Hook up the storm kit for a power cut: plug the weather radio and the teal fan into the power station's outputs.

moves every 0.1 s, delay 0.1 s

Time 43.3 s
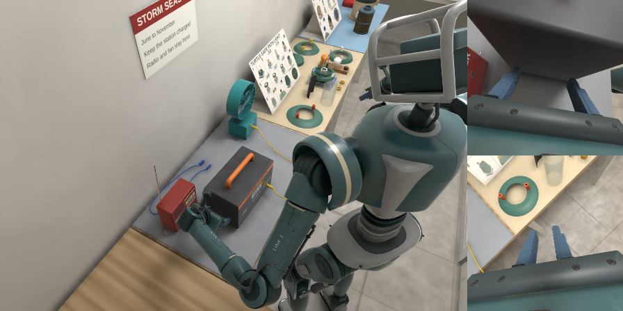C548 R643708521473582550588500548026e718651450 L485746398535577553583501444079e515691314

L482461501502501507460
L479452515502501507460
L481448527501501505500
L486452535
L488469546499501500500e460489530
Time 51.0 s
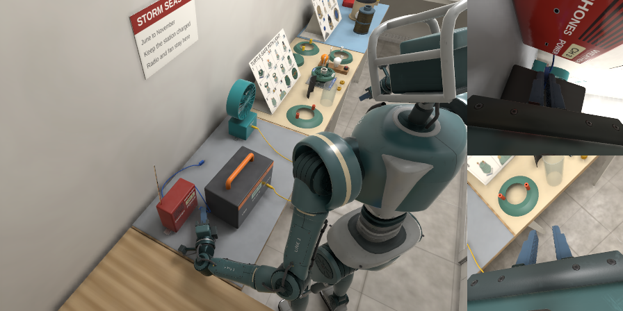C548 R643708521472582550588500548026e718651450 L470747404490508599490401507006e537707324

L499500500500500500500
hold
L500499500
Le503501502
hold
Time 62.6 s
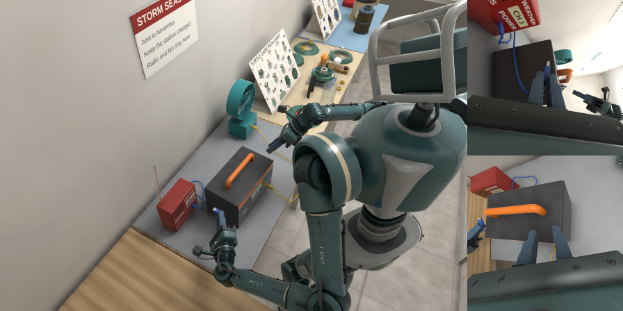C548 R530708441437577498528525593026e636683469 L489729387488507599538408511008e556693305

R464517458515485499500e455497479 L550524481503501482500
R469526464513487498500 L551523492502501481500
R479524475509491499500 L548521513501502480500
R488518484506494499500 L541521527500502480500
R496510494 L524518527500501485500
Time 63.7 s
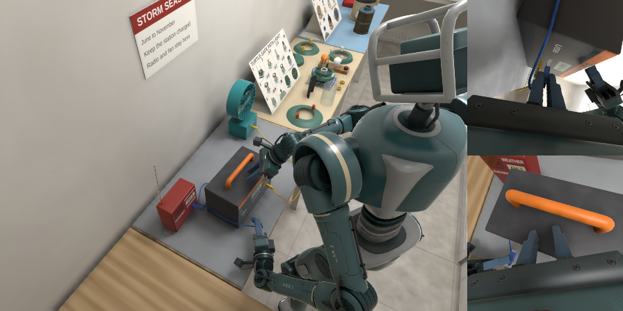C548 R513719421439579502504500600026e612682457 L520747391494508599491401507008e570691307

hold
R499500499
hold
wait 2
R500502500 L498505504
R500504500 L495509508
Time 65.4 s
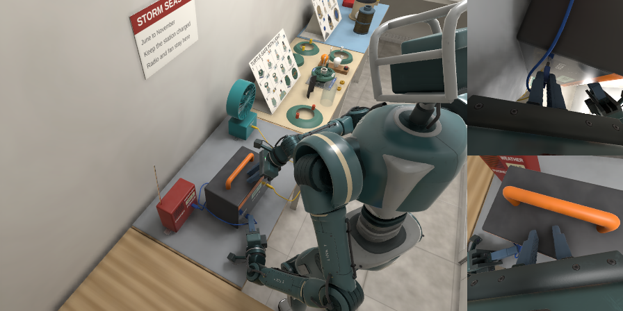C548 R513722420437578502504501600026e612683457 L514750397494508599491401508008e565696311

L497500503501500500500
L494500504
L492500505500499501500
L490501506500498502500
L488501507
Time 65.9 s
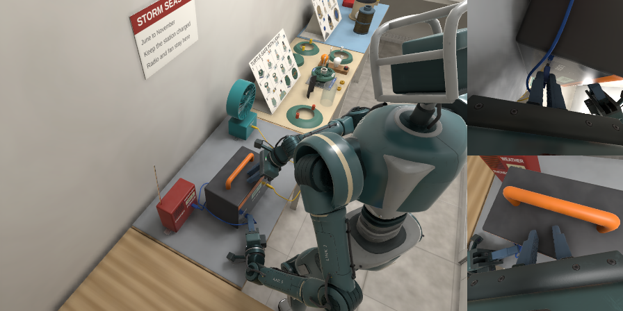C548 R513722420437577502504501600026e613683457 L514750398494508600492401507008e564697311

L486501507500497501500
L487501507500496501500
hold
hold
L489500506
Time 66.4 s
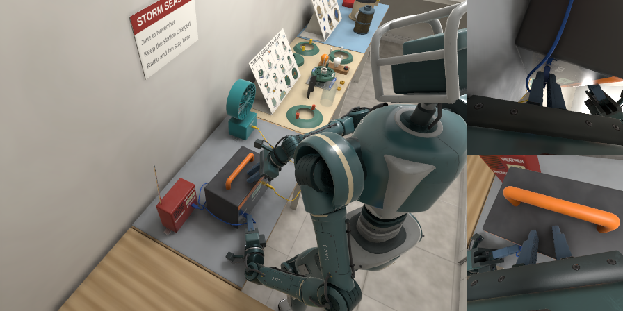C548 R513722420436577502504501600026e613683457 L513750398493507600493400506008e564698312

L493500504499498499500
L498499502499500498500
hold
hold
R500514501501500498505 L498500502501500500523
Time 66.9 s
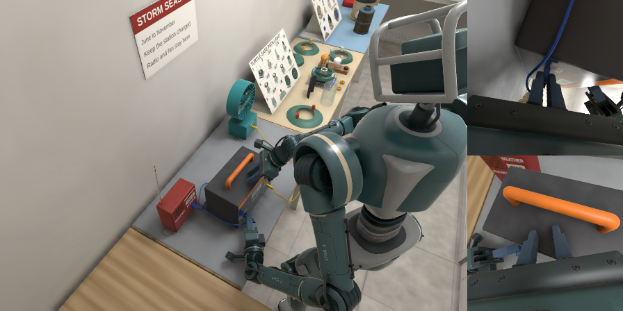C548 R513722420437578502504501600026e613683457 L513750398494508599492401508008e563697311

hold
hold
hold
R500513499 L499500498
R500507499 L498500493
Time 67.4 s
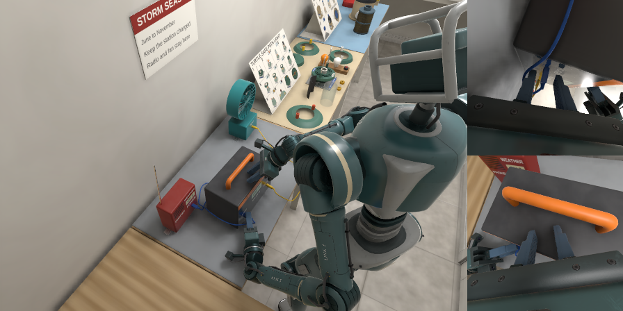C548 R513722421436577502504500600030e613683457 L513750399494507600492401507031e563697312

R500499498 L497500486
R500487498500500499500 L496499477499500500500
R501475498 L495495471
R513472499500500501500 L489483468
R527473498e515498513 L481470467
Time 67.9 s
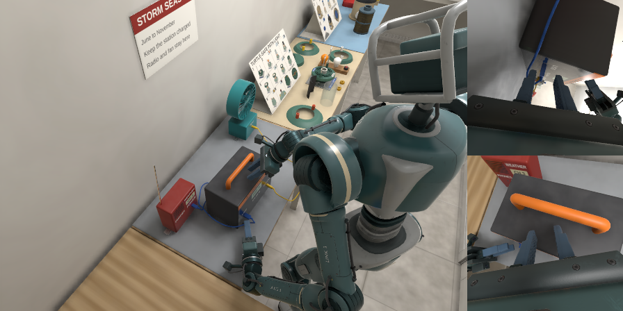C548 R514715420437578502504501600031e612681458 L510748388493508599492401508031e563694308

R542476496 L474466463
R551478495 L469468459
R555478495 L465469456e487483487
R553479495 L466471458e494495496
R542484496 L474477468e500505504
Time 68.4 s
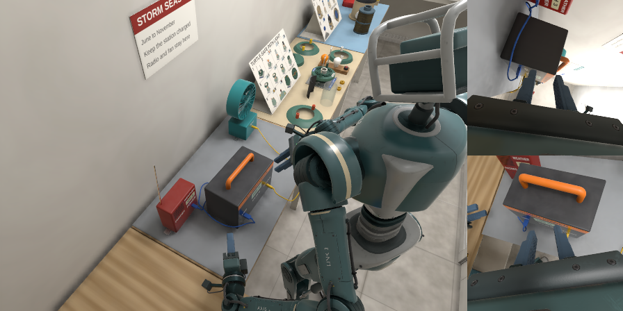C548 R539701418437577502504501600031e624679467 L494730366494509599492401508031e558682297

R529489498 L483485478e501509506
R514495499 L491493489e501507505
R505499500
R501500500500500500500
hold
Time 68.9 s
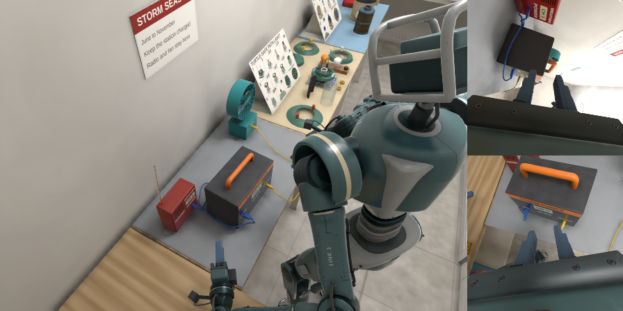C548 R549697417437578502504501600031e631679470 L488724357494508599492401508031e558684299

hold
hold
hold
L500500500
hold
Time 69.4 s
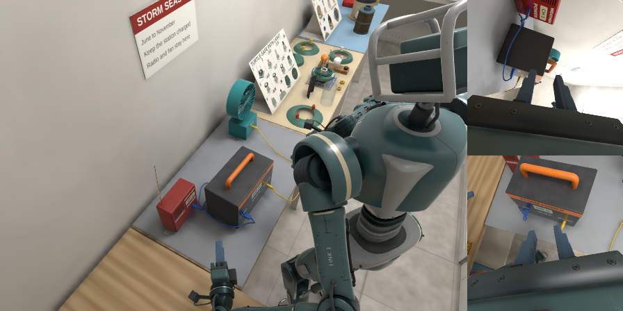C548 R550697417437577502504501600031e631679470 L488724358494508599492401508031e558684299

hold
hold
hold
hold
hold
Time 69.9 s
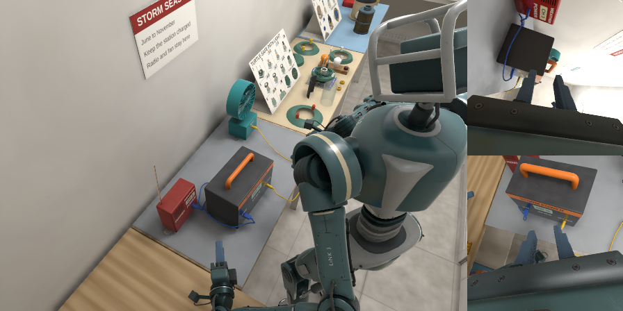C548 R550697417437577502504501600031e631679470 L488724358494508599492401508031e558684299

done
